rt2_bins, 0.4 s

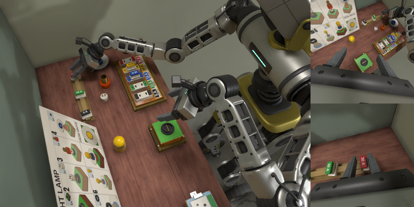R 692 -411 63, 82 4 -57, 4 -100 0, 32. L 431 34 294, 49 -44 -75, -67 -74 0, 83. Base. Camera 612 434 966, -19 -52 -83, -94 34 0

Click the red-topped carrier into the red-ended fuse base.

0 128 128 118 128 128 128 182 128 128 128 128 128 128 62 128 128 128
